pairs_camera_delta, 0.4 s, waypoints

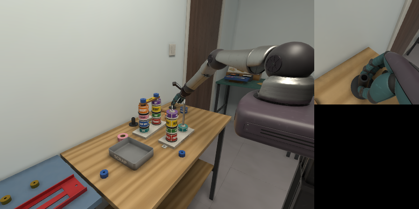R 129 -3 1293, -49 78 40, 19 -35 92, 19, tips 15 27 125, 24 62 126, 6 62 125, -10 40 66, -22 39 60. Base. Camera 1283, 0 -94 -35

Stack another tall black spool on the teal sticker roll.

position x=+0 y=-8 z=-5 rotation rx=-0.1 ry=+0.0 rz=+0.1 grip=-17 thumb thumb_x=+1 thumb_y=+13 thumb_z=-3 index index_x=-1 index_y=-6 index_z=-2 middle middle_x=+0 middle_y=-4 middle_z=-2 ring ring_x=+0 ring_y=+0 ring_z=-3 little little_x=+1 little_y=+1 little_z=-3 | base forward=+0 left=-1 turn_left=+0.0
